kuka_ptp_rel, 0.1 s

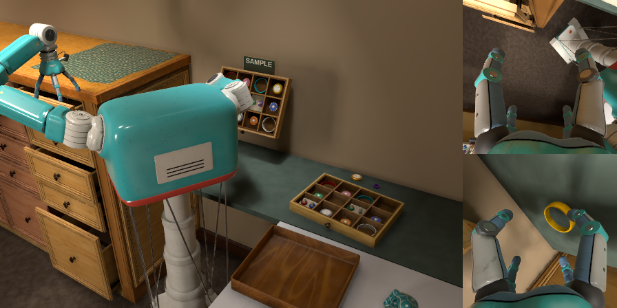R joints 76 31 -104 80 54 -98 43, 509 -300 77, 24 -75 -62, 87 45 -20, 107, tips 0 -60 123, 60 0 123, 0 60 123, -60 0 124. L joints 98 76 -59 106 -63 110 -31, 385 291 462, 0 0 -100, 0 -100 0, 126, tips 0 73 123, 73 0 123, 0 -73 123, -73 0 123. Torso joints 534. Base. Camera -1199 375 1021, 77 -39 -50, -46 -89 -2

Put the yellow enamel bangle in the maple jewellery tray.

R: PTP_REL {A1 -0.43, A2 1.54, A3 1.77, A4 1.03, A5 0.61, A6 1.27, A7 1.86}
R: GRIP(107.6)
L: PTP_REL {A1 0.03, A2 -0.05, A3 -0.01, A4 -0.02, A5 0.00, A6 0.02, A7 0.05}
